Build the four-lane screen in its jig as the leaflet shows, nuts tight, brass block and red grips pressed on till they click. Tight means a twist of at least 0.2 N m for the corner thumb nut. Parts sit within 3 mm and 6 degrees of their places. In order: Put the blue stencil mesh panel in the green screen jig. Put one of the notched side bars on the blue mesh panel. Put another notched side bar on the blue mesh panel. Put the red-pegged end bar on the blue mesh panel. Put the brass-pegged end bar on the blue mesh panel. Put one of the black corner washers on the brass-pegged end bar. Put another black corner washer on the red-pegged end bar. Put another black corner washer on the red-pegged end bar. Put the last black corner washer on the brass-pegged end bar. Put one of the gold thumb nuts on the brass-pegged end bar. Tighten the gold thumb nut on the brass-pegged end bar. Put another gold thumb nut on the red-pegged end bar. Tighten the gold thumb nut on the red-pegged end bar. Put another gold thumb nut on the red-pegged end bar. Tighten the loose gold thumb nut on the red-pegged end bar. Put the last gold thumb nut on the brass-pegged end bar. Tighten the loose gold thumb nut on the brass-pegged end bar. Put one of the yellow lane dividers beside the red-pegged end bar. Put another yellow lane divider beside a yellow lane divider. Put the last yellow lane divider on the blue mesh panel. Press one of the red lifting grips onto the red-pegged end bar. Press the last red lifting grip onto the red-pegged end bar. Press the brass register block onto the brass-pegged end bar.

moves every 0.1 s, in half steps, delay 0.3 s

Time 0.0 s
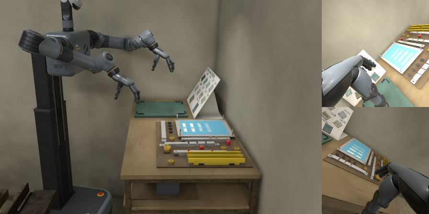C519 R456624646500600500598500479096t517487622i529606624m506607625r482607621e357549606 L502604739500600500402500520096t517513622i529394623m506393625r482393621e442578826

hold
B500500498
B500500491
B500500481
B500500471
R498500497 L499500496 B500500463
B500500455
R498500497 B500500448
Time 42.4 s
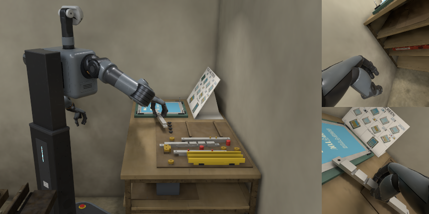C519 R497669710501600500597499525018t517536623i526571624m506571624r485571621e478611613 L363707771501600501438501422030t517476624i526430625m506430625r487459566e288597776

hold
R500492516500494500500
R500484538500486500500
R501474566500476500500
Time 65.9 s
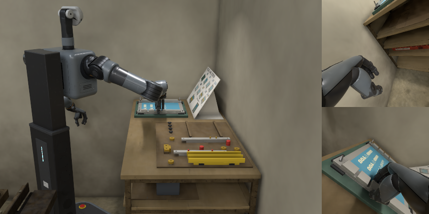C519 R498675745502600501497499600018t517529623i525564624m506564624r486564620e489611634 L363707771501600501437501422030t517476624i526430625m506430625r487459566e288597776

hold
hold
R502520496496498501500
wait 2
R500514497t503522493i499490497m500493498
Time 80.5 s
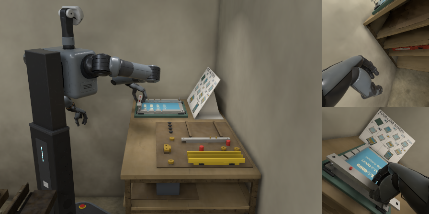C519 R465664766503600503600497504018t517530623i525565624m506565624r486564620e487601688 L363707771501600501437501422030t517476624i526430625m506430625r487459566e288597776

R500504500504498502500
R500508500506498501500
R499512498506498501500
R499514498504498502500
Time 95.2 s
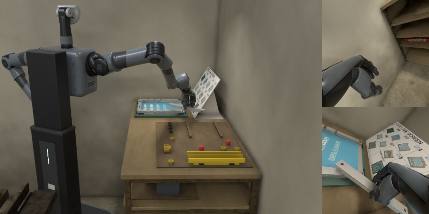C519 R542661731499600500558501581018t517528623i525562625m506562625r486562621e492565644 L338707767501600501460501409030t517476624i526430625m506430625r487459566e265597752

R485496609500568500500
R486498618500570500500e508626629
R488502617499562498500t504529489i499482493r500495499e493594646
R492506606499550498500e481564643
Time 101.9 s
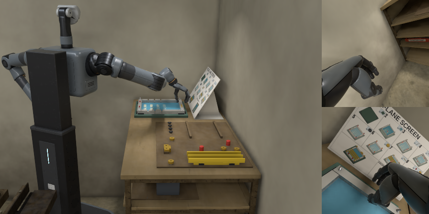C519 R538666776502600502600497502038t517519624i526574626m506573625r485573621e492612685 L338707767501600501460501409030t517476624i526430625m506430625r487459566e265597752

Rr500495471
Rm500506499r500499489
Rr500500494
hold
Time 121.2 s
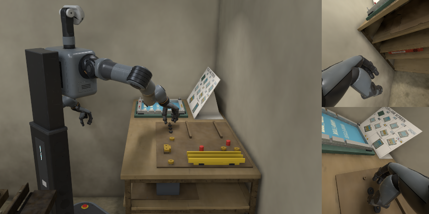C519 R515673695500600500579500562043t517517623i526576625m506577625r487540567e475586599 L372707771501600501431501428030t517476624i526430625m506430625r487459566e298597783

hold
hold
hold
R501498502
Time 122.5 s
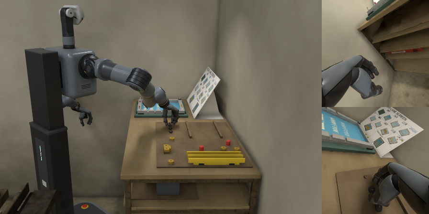C519 R515676694500600500579500562028t517524623i525569625m506569625r487540567e475589599 L372707771501600501431501428030t517476624i526430625m506430625r487459566e298597783

Rt500500499i500499500m500499500
Rt501506498i500499499m500499499r500500498
Rt501511497i500497498m500497498r500500497
Ri500495498
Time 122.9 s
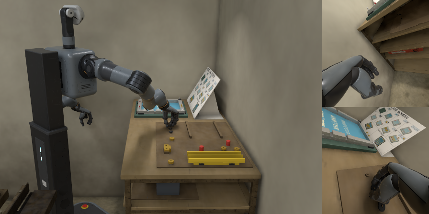C519 R514678694500600500579500562017t516529624i525563625m506562624r487540567e475592599 L372707771501600501431501428030t517476624i526430625m506430625r487459566e298597783

Rm500496499r500500497
Ri500494499r500500497
Rm500496499r500500497
Rt501509498r500500497
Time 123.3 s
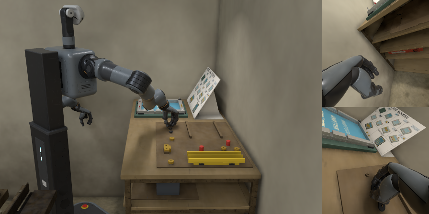C519 R514678694500600500579500562015t517532623i525563624m506562624r487540564e474592599 L372707771501600501431501428030t517476624i526430625m506430625r487459566e298597783

Rt501510497m500496498r500500497
hold
R500498500i500494498r500501498
R500482500t501508498m500497499r500501498
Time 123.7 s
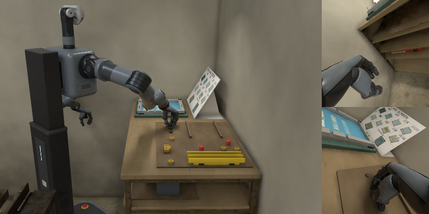C519 R514678694500600500579500562014t516531623i525563625m506562624r487540560e475592599 L372707771501600501431501428030t517476624i526430625m506430625r487459566e298597783

R498460504t501506499i500495499m500498500
R488442527500498500500r500501499
R475432556501496502500e516486518
R463446585500496500500i500496499r500501499e526540536
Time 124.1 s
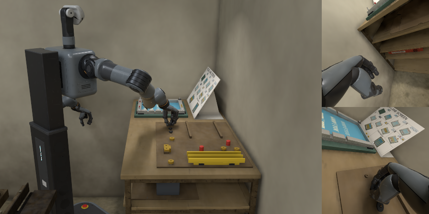C519 R514675694500600500579500562014t516531623i525563625m506561624r487541557e475590599 L372707771501600501431501428030t517476624i526430625m506430625r487459566e298597783

R454468606500494500500e532588556
R448482615500494500500e533602574
R448490615500494500500
R448492615500494500500t501508498
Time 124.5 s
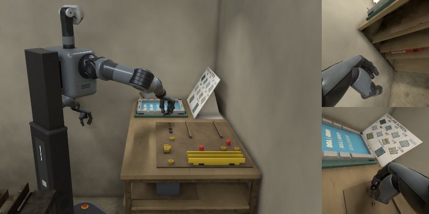C519 R508663708500600501577499563015t516531623i525563625m506562624r486542556e478589603 L372707771501600501431501428030t517476624i526430625m506430625r487459566e298597783

R447494616500494500500t501509498i500494499m500496499
R447496616500494500500
R448498615502494499500i500494498
R447500613502494499500t500496501i500502500m500502501r500498511e496528618
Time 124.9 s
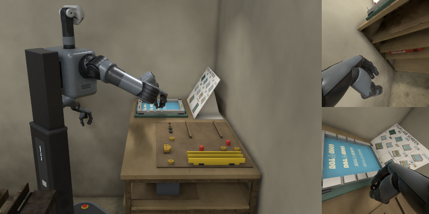C519 R497661733500600500575500567014t516531623i525563625m506562624r486543556e484610622 L372707771501600501431501428030t517476624i526430625m506430625r487459566e298597783

R447500613e491516617
R458498592503496500500
R479498545
hold
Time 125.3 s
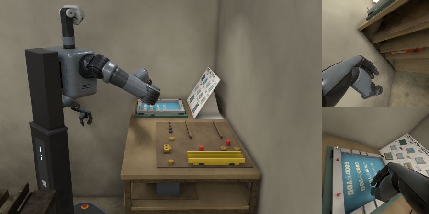C519 R486661759500600500572500570006t517537622i525559624m506559624r487541562e485620649 L372707771501600501431501428030t517476624i526430625m506430625r487459566e298597783

hold
R500500497500500500500
hold
hold
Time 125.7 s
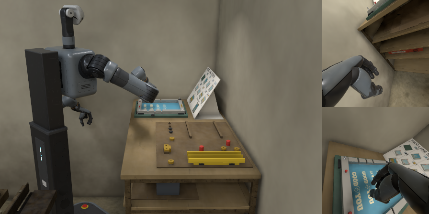C519 R481661768500600501571500571011t517533623i525561624m506561625r487541567e483622661 L372708771501600501431501428030t517476624i526430625m506430625r487459566e298597783

hold
R502498499
Ri500501501
Rt500494502i501508502m500496497
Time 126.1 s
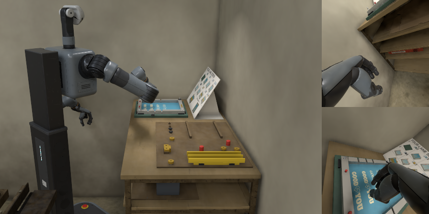C519 R481661768500600500571500571011t517533623i525561624m506561625r487541567e483622661 L372708771501600501431501428030t517476624i526430625m506430625r487459566e298597783

Rt500483503i502520503m500486484
Rt500468501i503533501m500481465
Rt500464498i503531499m500488463
Ri502522497m500497472
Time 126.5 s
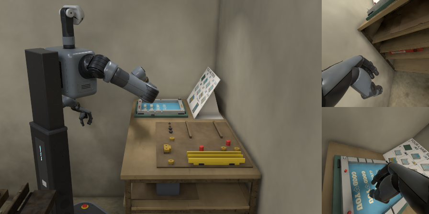C519 R482661768500600500571500571016t517530624i525565626m506558623r487541567e483622661 L372707771501600501431501428030t517476624i526430625m506430625r487459566e298597783

Rt500485497i501513497m500500486
Rt500492498
Rm500501496
Rm500501497
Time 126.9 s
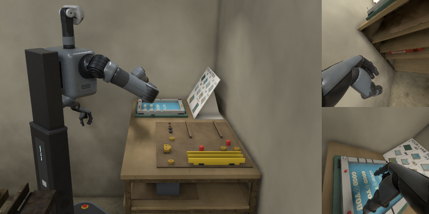C519 R482661768500600500571500571062t517493624i529601625m506543581r487541567e483622661 L372707771501600501431501428030t517476624i526430625m506430625r487459566e298597783

R500500497500502500500t500503501i499493501
R504498482500508500500t500509502i499487502
R508496465500518500500t500511501i499485499
R511492446500536500500t500511501i499488495
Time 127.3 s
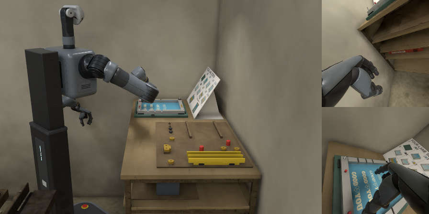C519 R482661768500600500571500571070t517487622i529605624m506543576r487541567e483622661 L372707771501600501431501428030t517476624i526430625m506430625r487459566e298597783

R515490432500550500500t500510497i499489489
R516494426500560500500t500511491i499488486
R516502426498564501500t500512485i499489489e489518483
R516514426497566500500t500511487i499490495
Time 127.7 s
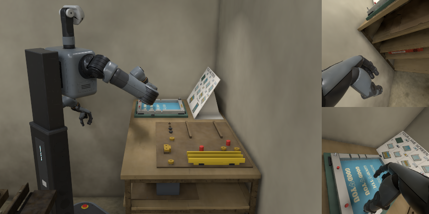C519 R483660759500600501583500555048t517500624i527586622m506543575r487541567e483623657 L372707771501600501431501428030t517476624i526430625m506430625r487459566e298597783

R517526431497564500500t500510492i500498499
R511548446497556500500t500507498i500499500
R509560463499546498500t500502499i499495499m500500499r500500499
R504552482499528498500t500501499i500497499
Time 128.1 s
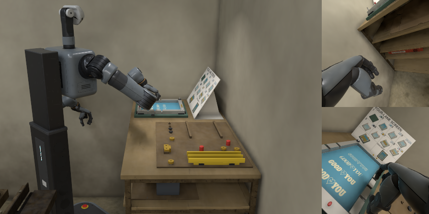C519 R487661743500600501599500511026t517515609i526572609m506543575r487541567e480628652 L372707771501600501431501428030t517476624i526430625m506430625r487459566e298597783

R501536494498512501500t500500499
R499518498498504501500t500504499i500498499m500500499r500500499
Rt500501500i500500501m500501500r500500501
Rt500502500i500498500r500499500
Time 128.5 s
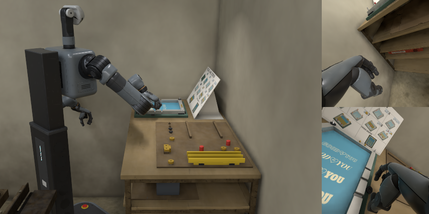C519 R488672736500600501598500482020t517520608i526569609m506543575r487541566e475634651 L372707771501600501431501428030t517476624i526430625m506430625r487459566e298597783

R500500500i500501501m500500501r500500501
Ri500501500
hold
hold
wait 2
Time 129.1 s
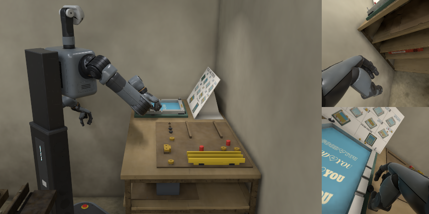C519 R488673736500600500598500481018t517522607i526569609m506544575r487540567e474635651 L372707771501600501431501428030t517476624i526430625m506430625r487459566e298597783

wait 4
R502504499
R502512499
R502520499500498500500e503496495
R502522499
R502518499502498499500
R499514498
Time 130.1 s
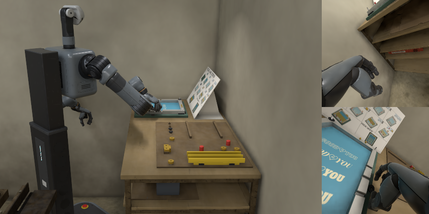C519 R488675736500600500598500482018t517523607i526570609m506544575r487541567e474635651 L372707771501600501431501428030t517476624i526430625m506430625r487459566e298597783

R499508498500500500500
R500502500
hold
hold
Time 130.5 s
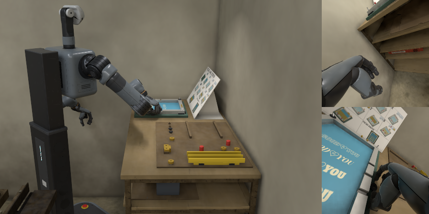C519 R489679736500600501599500483018t517523607i526570609m506544575r487541567e474635650 L372707771501600501431501428030t517476624i526430625m506430625r487459566e298597783

R500500500
hold
R500502500
hold
R500502500
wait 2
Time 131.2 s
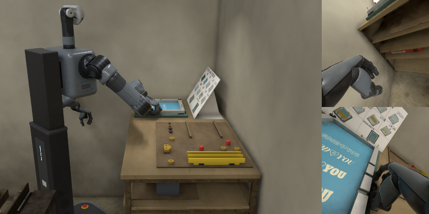C519 R489679736500600501598500483018t517523607i526570609m506544575r487541567e474635650 L372707771501600501431501428030t517476624i526430625m506430625r487459566e298597783

hold
Rt500505500i500495500
hold
Ri500495500
Ri500495500
Rt500501500i500495500
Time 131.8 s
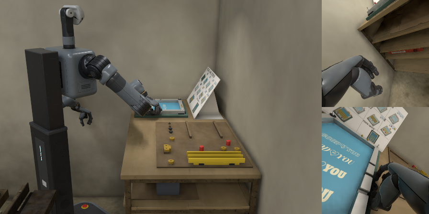C519 R489679736500600501598500483013t517526607i526566609m506544575r487541567e474635650 L372707771501600501431501428030t517476624i526430625m506430625r487459566e298597783

Rt500502500i500495500
Rt500503500i500495500
Rt500503500i500495500
Rt500500499i500499499
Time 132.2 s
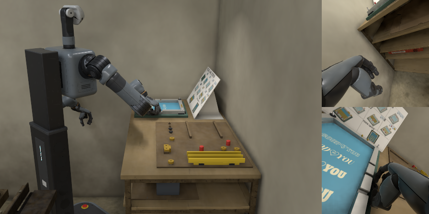C519 R489679736500600501598500483008t518528607i525561609m506544575r487541567e474635650 L372707771501600501431501428030t517476624i526430625m506430625r487459566e298597783

R499502498t501502499i500497498m500500498r500500498
Rt501503498i500497497m500500497r500500497
R500502500t501505499i500496498m500500497
Rm500500497r500500497
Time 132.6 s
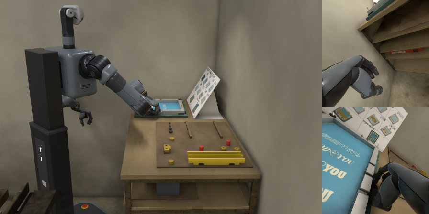C519 R489679736500600501598500483007t517528608i525559609m506544575r487541567e474635650 L372707771501600501431501428030t517476624i526430625m506430625r487459566e298597783

Rm500500497r500500497
Rm500500497r500500497
R500502500
Rm500500497r500500497
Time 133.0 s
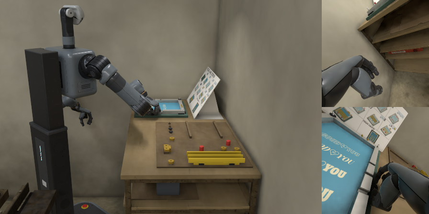C519 R489680736500600501598500483006t517529608i525559609m506544571r487541563e474635650 L372707771501600501431501428030t517476624i526430625m506430625r487459566e298597783

hold
hold
Rm500501498r500501499
hold
hold
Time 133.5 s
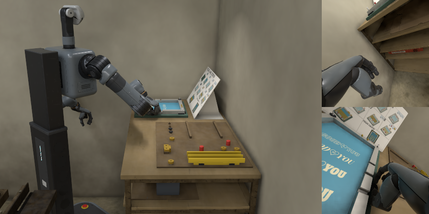C519 R489680736500600501598500483007t517529608i525559609m506544566r487541558e474635650 L372707771501600501431501428030t517476624i526430625m506430625r487459566e298597783

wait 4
R500494500
R500486500
R502480499
R500480500
R500482500
R500482500
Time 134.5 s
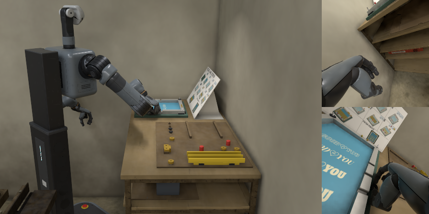C519 R488678736500600501598500483007t517529608i525559609m506545565r487542558e474635650 L372707771501600501431501428030t517476624i526430625m506430625r487459566e298597783

hold
hold
hold
R490492503500490500500
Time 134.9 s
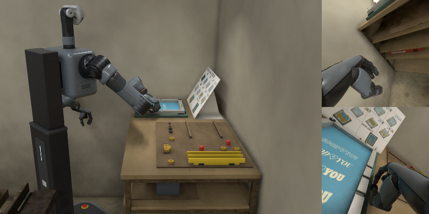C519 R488674736500600501599500483007t517529608i525559609m506545565r487542558e474635650 L372707771501600501431501428030t517476624i526430625m506430625r487459566e298597783

R479482506500480500500
R476476509500472500500
R476472509500466500500
R475474507500464500500e519478485
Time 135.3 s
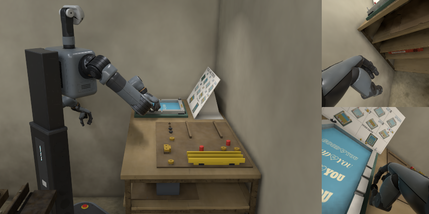C519 R487673736500600501599500488007t517529608i525559609m506545565r487542558e475634649 L372707771501600501431501428030t517476624i526430625m506430625r487459566e298597783

R475478507500464500500
R475482507500462500500
R473486508500462500500
R472492510500464500500
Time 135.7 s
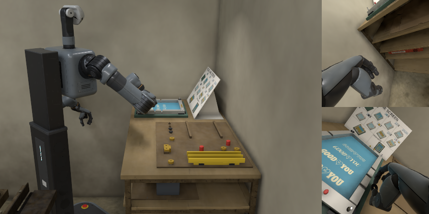C519 R482668738500600500600500510007t517529608i525559609m506545565r487542558e478631647 L372707771501600501431501428030t517476624i526430625m506430625r487459566e298597783

R469496509500464503500
R466498509500462503500
R466504509500466500500
R473512508500474500500
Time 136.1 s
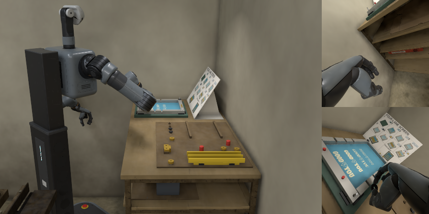C519 R477665740501600500593499537007t517529608i525559609m506545565r487542558e480628644 L372707771501600501431501428030t517476624i526430625m506430625r487459566e298597783

R487516506500484500500e503494495
R494512502e503494495
hold
R500502500501500502500
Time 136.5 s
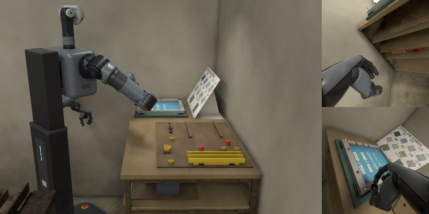C519 R470665742500600500581500559007t517529608i525559609m506545565r487542558e481626642 L372707771501600501431501428030t517476624i526430625m506430625r487459566e298597783

hold
hold
hold
R497502505
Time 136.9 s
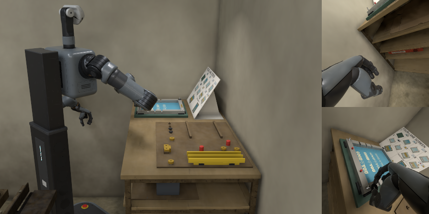C519 R469667742500600500579500561007t517529608i525559609m506545565r487542558e481625641 L372707771501600501431501428030t517476624i526430625m506430625r487459566e298597783

R493504511
R492504512
R492504512
hold
hold
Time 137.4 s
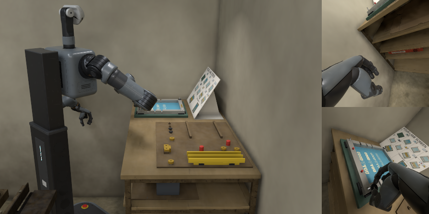C519 R468668743500600500579500561007t517529608i525559609m506545565r487542558e481626643 L372707771501600501431501428030t517476624i526430625m506430625r487459566e298597783

hold
R500502500
R500506500
R500510500
R500512500
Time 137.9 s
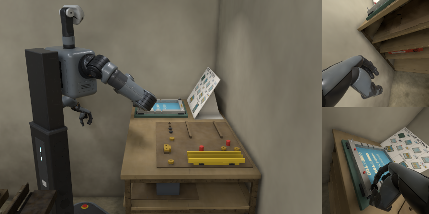C519 R467668745500600500579500561007t517529608i525559609m506545565r487542558e480627645 L372707771501600501431501428030t517476624i526430625m506430625r487459566e298597783

R500512500
R500510500
R500510500
R499512498
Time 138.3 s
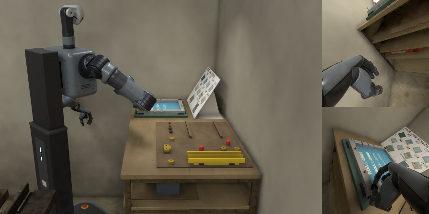C519 R467670745500600500579500561007t517529608i525559609m506545565r487542558e480628644 L372707771501600501431501428030t517476624i526430625m506430625r487459566e298597783

R499512498
R500510500t501505497i500497499r500501500
R500506500
hold
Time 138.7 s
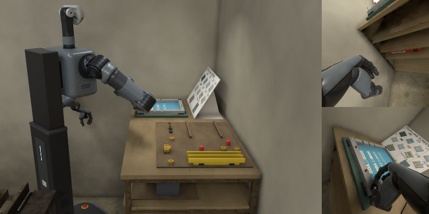C519 R467673745500600500579500561007t517529608i525559609m506545565r487542558e479628644 L372707771501600501431501428030t517476624i526430625m506430625r487459566e298597783

R500504500
hold
Rt501503498
Rt500501500i500499500
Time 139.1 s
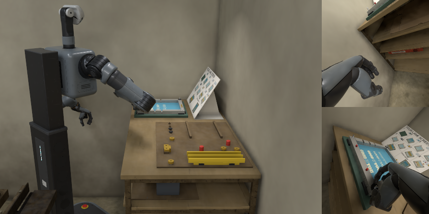C519 R467674745500600500579500561007t517529607i525560609m506545565r487542558e479629644 L372707771501600501431501428030t517476624i526430625m506430625r487459566e298597783

R500502500t500499500i500501500
Rt500498500
Rt500497500i500502500
Rt500497500i500503500
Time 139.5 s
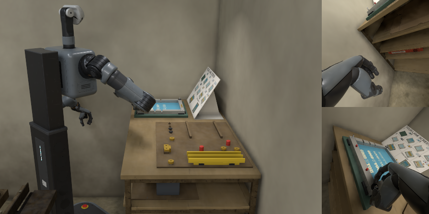C519 R467674745500600500579500561007t517529607i525560609m506545565r487542558e479629644 L372707771501600501431501428030t517476624i526430625m506430625r487459566e298597783

R500498500t500495500i501507500m500500501r500500501
R500486500t500495500i501511500m500499505r500499504
R500474500t500498501i501508500m500499507r500498506
R500468500i500503500m500499507r500498506
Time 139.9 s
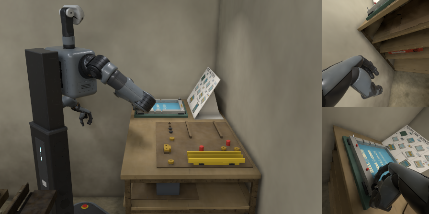C519 R467674745500600500579500561013t517525607i525563609m506545566r487543558e479629644 L372707771501600501431501428030t517476624i526430625m506430625r487459566e298597783

R500468500t500501500i500499500r500499504
R500478500
Rm500500501r500500501
Rr500500501
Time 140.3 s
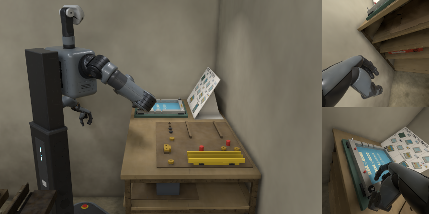C519 R467669745500600500579500561018t517523608i526571609m506543573r487540565e480628644 L372707771501600501431501428030t517476624i526430625m506430625r487459566e298597783

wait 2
Rt500498503i500503504m500500503
Rt500490511i501514513m500502519
Rt500477515i502527515m500521540
Rt500472512i503530509m500554545
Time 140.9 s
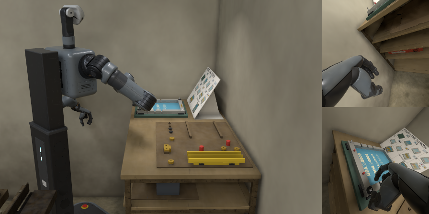C519 R467667745500600500579500561017t517523608i526570609m506543574r487540566e480627645 L372707771501600501431501428030t517476624i526430625m506430625r487459566e298597783

Rt500475504i502518502m500554530
Rm500538509
Rt500493498i500503499m500520500
hold
